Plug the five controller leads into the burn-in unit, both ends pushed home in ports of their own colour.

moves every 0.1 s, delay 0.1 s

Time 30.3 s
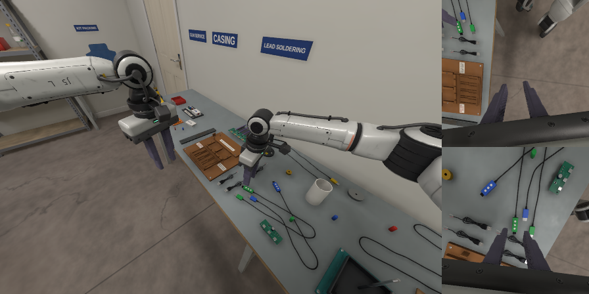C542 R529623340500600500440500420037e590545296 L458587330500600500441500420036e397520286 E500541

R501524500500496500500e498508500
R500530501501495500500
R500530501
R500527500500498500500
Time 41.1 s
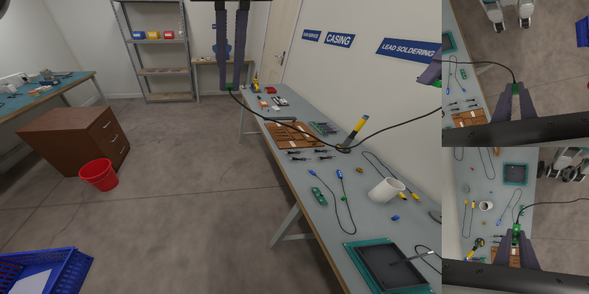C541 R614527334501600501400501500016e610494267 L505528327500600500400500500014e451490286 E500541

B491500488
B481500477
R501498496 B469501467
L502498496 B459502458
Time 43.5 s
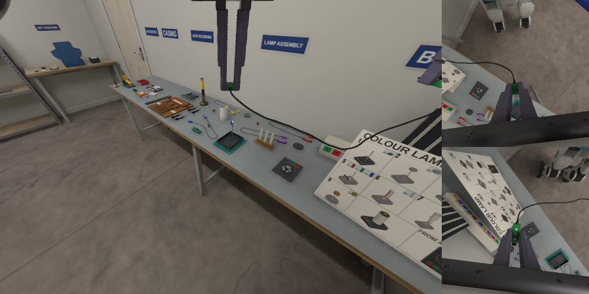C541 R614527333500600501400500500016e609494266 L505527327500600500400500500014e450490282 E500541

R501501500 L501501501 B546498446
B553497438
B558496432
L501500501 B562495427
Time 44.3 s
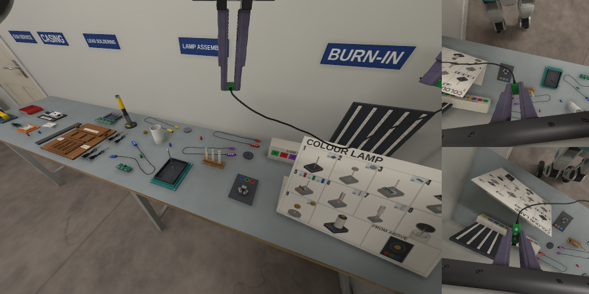C542 R615527333500600501400500500016e609494265 L506528327500600500400500500014e450490279 E500541

B562495428
B558496433
R500499499 B553497439
B546498446
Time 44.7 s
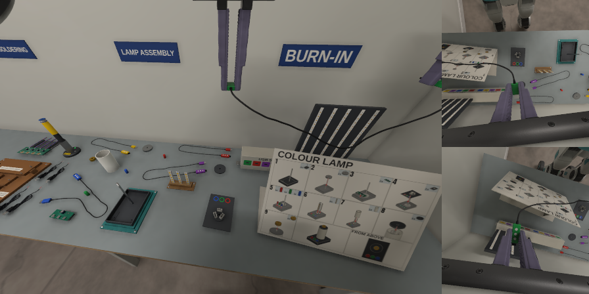C542 R615527333500600501400500500016e610494265 L506528327500600500400500500014e452490284 E500541

B538498455
R499500499 B529499465
L499499498 B521500476
R499499499 B511500487
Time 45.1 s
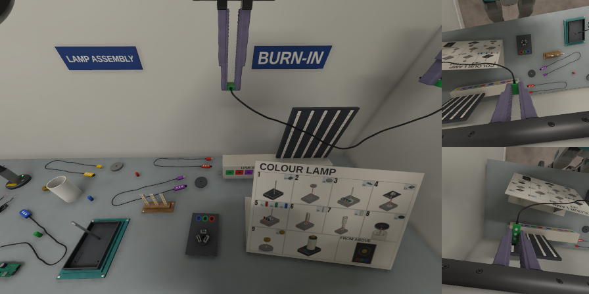C542 R614527333500600501400500500016e609494265 L506528327500600500400500500014e451490282 E500541

R498498500 L498499499
L499499499
hold
hold
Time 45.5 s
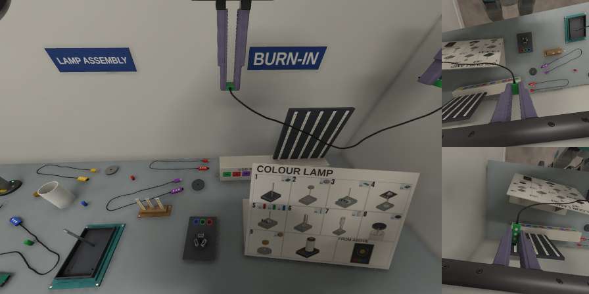C541 R614527333500600501400500500016e609494266 L505527327500600500400500500014e451490285 E500541

R500501501
hold
hold
R500500500500501500500 L500500500500499500500
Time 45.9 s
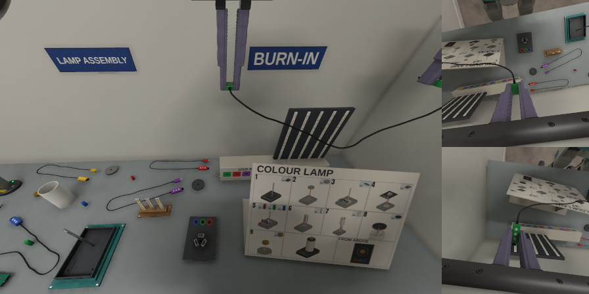C542 R614527333500600501400500500016e609494266 L505528327500600500400500500014e451490284 E500541

R499500502500506500500 L498500503500494500500
R498500504500513500500 L496500505500486500500
R495500507500523500500 L492500509500475500500
R494500509500532500500 L489500513500465500500
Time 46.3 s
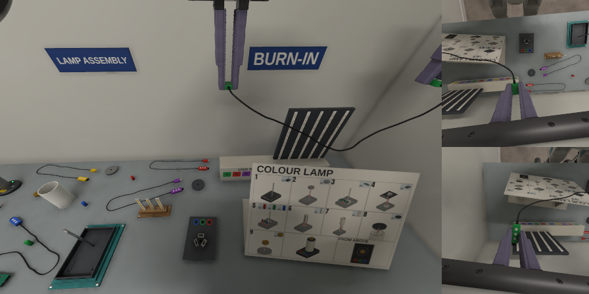C542 R614527334500600501401500514016e609494267 L504528329500600500401500484014e451490284 E500541

R493500511500539500500 L486500516500458500500
R491501512500543500500e485496512 L486501517500455500500
R490508512500540501500e489498509 L488507516500457500500
R488516510500534501500 L490517514501464500500
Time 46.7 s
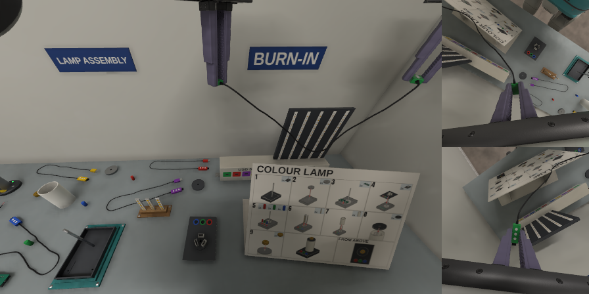C542 R610527339501600500426500567016e603493272 L498528335500600500430500429014e452491285 E500541

R486531507500524500500 L495531510501475500500
R483544505500514500500 L499543506500485500500
R480554503500507501500e521513492 L502553504500493500500e480512510
R479561502500502501500 L504560502e482514510
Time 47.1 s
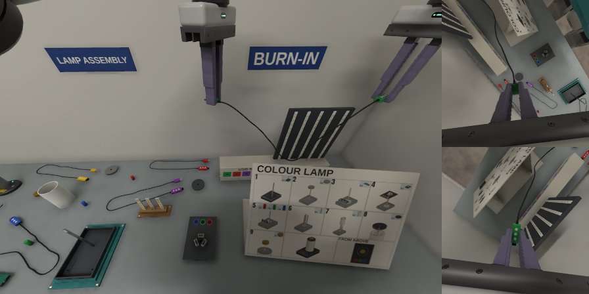C542 R602546342501600500451501587016e609498270 L497547340499600500458500409014e443496289 E500541

R478563501e518524500 L505562501e486519512
R478562502501498501500e517530505 L506561501500502499500e490522512
R479559502501491501500e512529507 L507559501500509499500e495523513
R479556502500482501500 L508556501500518500500e500525512
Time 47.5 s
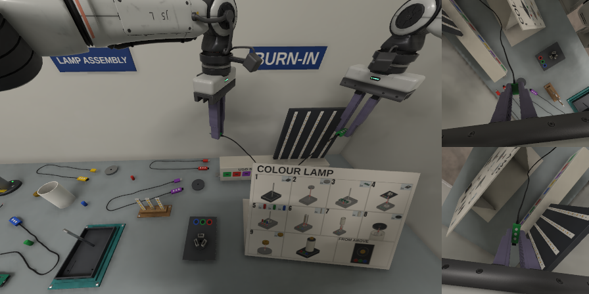C542 R592574343501600500446500584016e615509272 L499574340500600500453500412014e439505294 E500541

R478551503500471500500 L510551502500529500500e505526511
R478548503500461500500 L512547502500538500500
R479546503500456500500 L513545502500544500500
R480545503500455501500 L513545502500545499500
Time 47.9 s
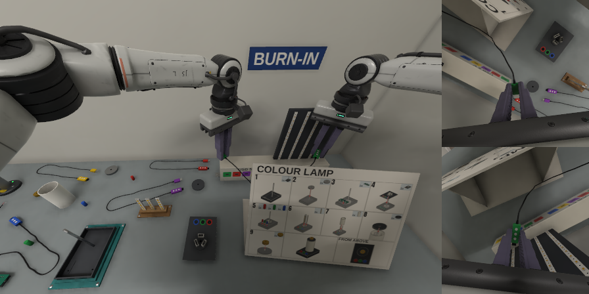C542 R583596344501600500410501544016e614518277 L504595341500600500414499449014e443518299 E500541

R483545502500461501500e494518512 L510545502501539499500
R487545501501470500500e494515510 L508545503501531500500
R492545500501481500500 L505545503500519500500
R497544500501491500500 L503543502500509500500
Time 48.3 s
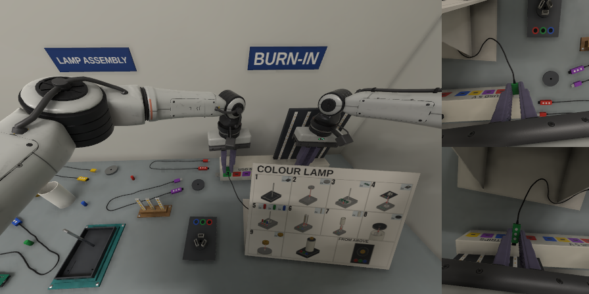C542 R577616345500600500400500499016e612526282 L508615342500600500400500493014e447531301 E500541

R499537500500497500500 L501537502
R500528499500499500500 L500529501501501500500
R500518500 L499518501
R500509500 L500509501
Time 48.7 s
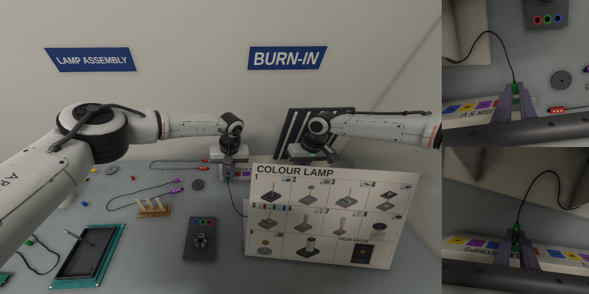C542 R577628345500600500400500496016e611531284 L508628342500600500400500496014e449537302 E500541

R500503500 L500503500
hold
hold
hold
R500500503 L500500503
